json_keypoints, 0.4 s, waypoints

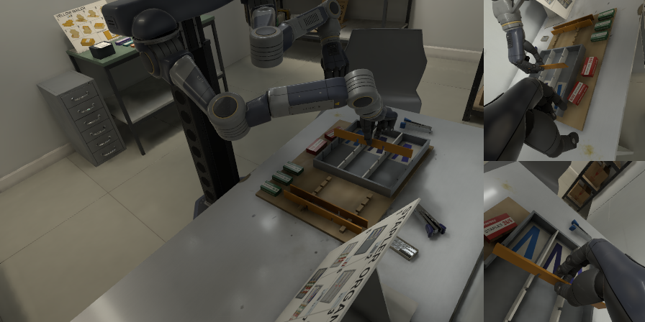R 575 65 831, 1 -1 -100, 1 100 -1, 0, tips 15 38 124, 25 52 126, 6 54 126, -10 42 57, -22 41 51. L 359 202 881, 0 0 -100, -70 71 0, 24, tips 15 -20 124, 15 -75 126, 6 -43 75, -10 -40 66, -21 -39 60. Base. Camera 894 -675 1397, -61 50 -61, 72 68 -16
{"right": {"points": [573.3, 66.5, 950.7, 574.8, 55.3, 830.8, 575.0, 75.3, 830.6], "thumb": [15.1, 38.4, 124.2], "index": [24.6, 52.1, 125.9], "middle": [6.1, 53.6, 125.6], "ring": [-9.9, 41.7, 56.6], "little": [-21.7, 41.1, 51.2]}, "left": {"points": [359.1, 201.5, 1001.1, 343.7, 217.3, 881.1, 374.9, 185.9, 881.2], "thumb": [15.0, -19.9, 124.0], "index": [15.3, -74.7, 125.6], "middle": [6.1, -43.4, 74.7], "ring": [-9.9, -40.1, 66.4], "little": [-20.9, -39.3, 59.6]}, "base": [0.0, 0.0, 0.000]}

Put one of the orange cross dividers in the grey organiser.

{"right": {"points": [573.3, 83.1, 942.1, 575.5, 72.5, 822.2, 575.7, 92.5, 822.1], "thumb": [16.9, 49.5, 120.7], "index": [21.9, 45.5, 122.8], "middle": [5.5, 48.0, 123.2], "ring": [-9.9, 42.3, 55.9], "little": [-21.6, 41.7, 50.5]}, "left": {"points": [359.1, 201.3, 1001.2, 343.9, 216.9, 881.2, 374.7, 185.9, 881.2], "thumb": [15.2, -19.7, 124.0], "index": [14.7, -74.5, 124.9], "middle": [6.0, -42.8, 74.3], "ring": [-10.0, -40.1, 66.5], "little": [-21.2, -38.9, 60.0]}, "base": [0.0, 0.2, 0.000]}
